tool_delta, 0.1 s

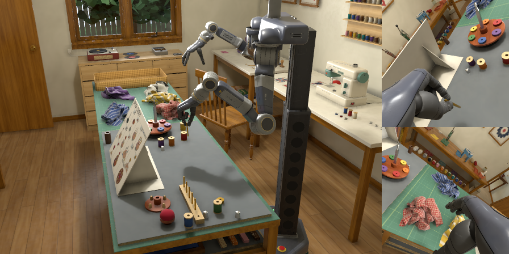R 12 523 2205, 0 100 0, -98 0 -19, 96, tips 15 -12 123, 21 106 124, 4 106 125, -13 107 122, -28 104 102. L -26 638 1535, 1 100 0, 95 -1 -30, 0, tips 16 -40 125, 16 -56 126, 6 -44 70, -10 -41 62, -21 -40 56. Base. Camera 841, -1 39 92, 100 2 0

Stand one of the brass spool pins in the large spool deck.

R500500500 L553467497501500514500t501495499i500504498m500500501r500500500l500500500 B500500500
